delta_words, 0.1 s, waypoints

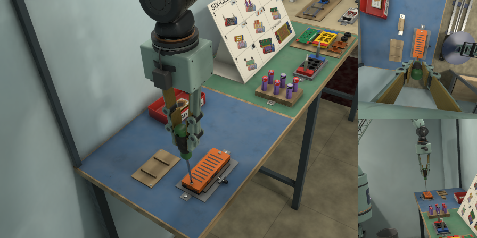R -34 579 642, 0 100 -1, 81 -1 -59, 30. Base. Camera 771, -5 63 77, 100 8 0

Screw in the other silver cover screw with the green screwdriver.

R down 1 tipaway 1 cw 20 close 30 B500499500
